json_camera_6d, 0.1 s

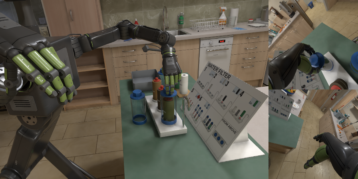R -166 3 342, 8 90 42, 98 0 -21, 96, tips 15 -12 123, 21 106 124, 4 106 125, -13 107 122, -28 104 102. L 154 -6 887, 9 90 42, -1 -42 91, 59, tips 15 -10 125, 23 -83 125, 6 -84 126, -10 -41 66, -21 -39 60. Base. Camera 595, -9 -90 -42
{"right": {"position": [-0.166, 0.003, 0.342], "rotation": [0.188, -0.431, 0.882, 0.978, 0.005, -0.207], "gripper": 0.096, "thumb": [0.015, -0.012, 0.123], "index": [0.021, 0.106, 0.124], "middle": [0.004, 0.106, 0.125], "ring": [-0.013, 0.107, 0.122], "little": [-0.028, 0.104, 0.102]}, "left": {"position": [0.154, -0.006, 0.887], "rotation": [-0.996, 0.085, 0.029, -0.009, -0.420, 0.908], "gripper": 0.059, "thumb": [0.015, -0.010, 0.125], "index": [0.023, -0.083, 0.125], "middle": [0.006, -0.084, 0.126], "ring": [-0.010, -0.041, 0.066], "little": [-0.021, -0.039, 0.060]}, "base": [0.000, 0.000, 0.000]}

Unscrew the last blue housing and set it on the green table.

{"right": {"position": [-0.166, 0.003, 0.342], "rotation": [0.188, -0.431, 0.883, 0.978, 0.005, -0.207], "gripper": 0.096, "thumb": [0.015, -0.012, 0.123], "index": [0.021, 0.106, 0.124], "middle": [0.004, 0.106, 0.125], "ring": [-0.013, 0.107, 0.122], "little": [-0.028, 0.104, 0.102]}, "left": {"position": [0.153, -0.006, 0.886], "rotation": [-0.909, -0.094, 0.406, 0.406, -0.417, 0.813], "gripper": 0.059, "thumb": [0.015, -0.010, 0.125], "index": [0.024, -0.084, 0.125], "middle": [0.006, -0.084, 0.126], "ring": [-0.010, -0.041, 0.066], "little": [-0.022, -0.040, 0.059]}, "base": [0.000, 0.000, 0.000]}
